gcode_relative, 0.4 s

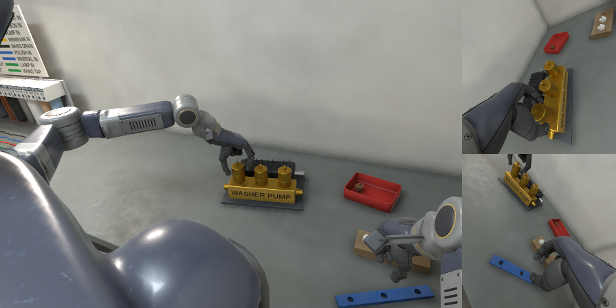R 447 -339 96, 0 0 -100, 84 54 0, 27, tips 15 26 124, 24 68 126, 6 68 125, -10 40 67, -21 39 60. L 595 91 107, 0 0 -100, -82 58 0, 43, tips 14 -18 124, 24 -75 125, 6 -75 125, -10 -40 62, -21 -39 57. Base. Camera -1 -333 594, 69 51 -51, 54 -84 -11

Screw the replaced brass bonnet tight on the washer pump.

T1 G91 G1 X0.1 Y-0.4 Z-0.1 A0.0 B0.0 C0.0 S26.4
T2 G91 G1 X-0.3 Y-0.7 Z-1.0 A0.0 B0.2 C37.4 S43.0
T2 M100 (ring) 0.1 -0.3 0.7
T2 M100 (little) -0.4 0.0 1.1
